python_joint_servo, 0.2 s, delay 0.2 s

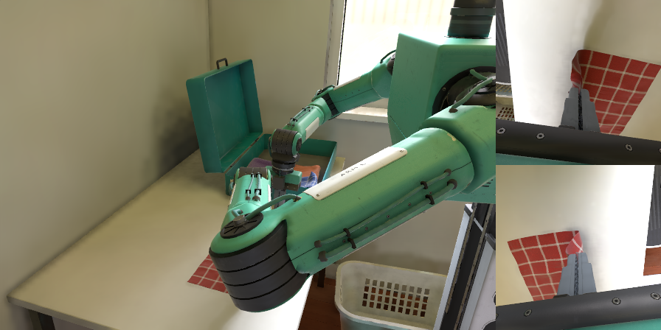R joints 47 51 -78 125 55 -81 -8, 414 -187 869, 6 9 -99, -98 18 -4, 2. L joints 68 31 -98 112 65 -74 -16, 460 58 870, 1 -11 -99, 98 -17 3, 2. Torso joints 725. Base. Camera 356 821 1443, 14 -91 -40, -99 -15 1
right.servo_j([0.828, 0.896, -1.360, 2.185, 0.952, -1.415, -0.136])
right.gripper.move(0.002)
left.servo_j([1.191, 0.544, -1.703, 1.948, 1.136, -1.283, -0.278])
left.gripper.move(0.002)
torso.move(0.725)
base.move(0.000, 0.000, 0.000)

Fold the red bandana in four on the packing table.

right.servo_j([0.863, 0.842, -1.347, 1.983, 1.152, -1.403, -0.303])
right.gripper.move(0.004)
left.servo_j([1.195, 0.464, -1.691, 1.710, 1.346, -1.298, -0.481])
left.gripper.move(0.004)
